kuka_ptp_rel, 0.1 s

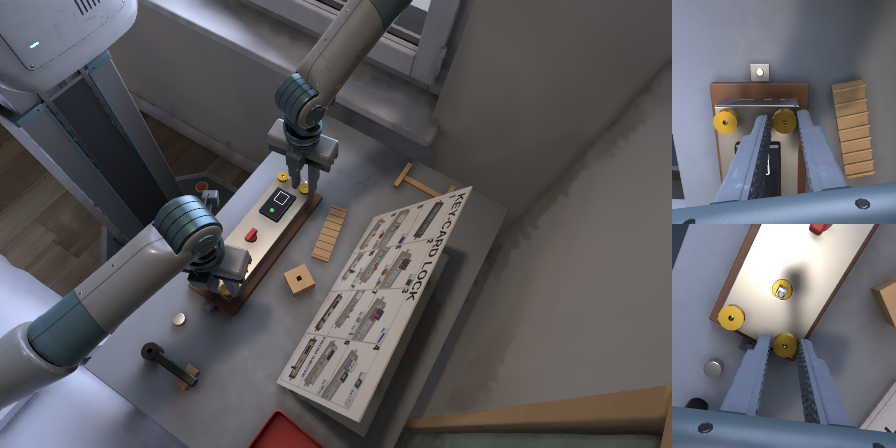R joints 37 34 -66 122 -132 103 144, 421 -138 78, 0 0 -100, 94 35 0, 28. L joints 90 24 -136 123 61 -53 -154, 421 141 77, 0 0 -100, 99 14 0, 28. Torso joints 776. Base. Camera 704 -259 852, -20 41 -89, 85 52 5

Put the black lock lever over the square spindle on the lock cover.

R: PTP_REL {A1 0.87, A2 3.42, A3 -0.76, A4 2.27, A5 1.57, A6 -1.43, A7 -7.59}
R: GRIP(35.1)
L: PTP_REL {A1 0.46, A2 0.01, A3 0.12, A4 0.27, A5 0.47, A6 -0.08, A7 -0.09}
